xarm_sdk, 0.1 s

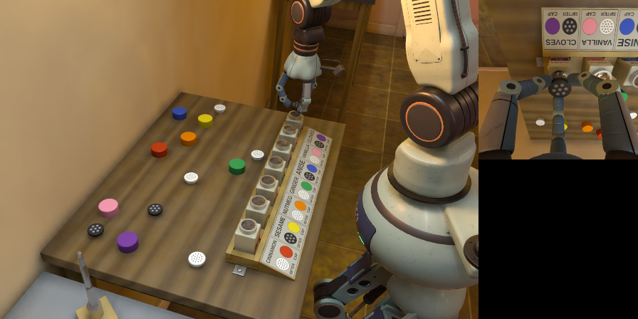R 220 -286 965, 0 0 -100, 71 71 0, 29, tips 0 -19 146, 20 12 146, -22 12 146. Base. Camera 351 750 1570, 1 -79 -61, -100 -5 4
arm.set_servo_cartesian([219.6, -285.9, 965.5, -179.8, 0.1, 135.1])
arm.set_gripper_position(171)
arm.move_thumb(0.0, -19.1, 145.7)
arm.move_index(19.8, 11.8, 145.6)
arm.move_middle(-21.5, 12.4, 145.8)
base.move(0.0, 0.0, 0.0)

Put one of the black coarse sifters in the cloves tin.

arm.set_servo_cartesian([220.2, -286.7, 951.5, -180.3, 0.2, 134.6])
arm.set_gripper_position(80)
arm.move_thumb(0.0, -10.4, 141.7)
arm.move_index(6.8, 4.8, 139.6)
arm.move_middle(-8.1, 5.3, 140.3)
base.move(-0.2, 0.0, 0.0)
